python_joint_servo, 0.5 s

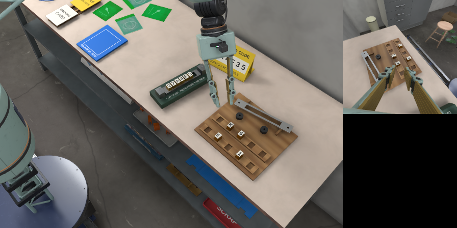R joints 24 55 93 -51 46 -38, 719 -512 936, -24 -50 -83, -84 54 -8, 35. Torso joints 235. Base. Camera 67 -990 1986, 37 44 -82, 74 -67 -3
arm.servo_j([0.417, 0.968, 1.627, -0.898, 0.799, -0.669])
arm.gripper.move(0.035)
torso.move(0.235)
base.move(0.000, 0.000, 0.000)

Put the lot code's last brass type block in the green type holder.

arm.servo_j([0.576, 0.963, 1.744, -1.385, 0.480, -0.860])
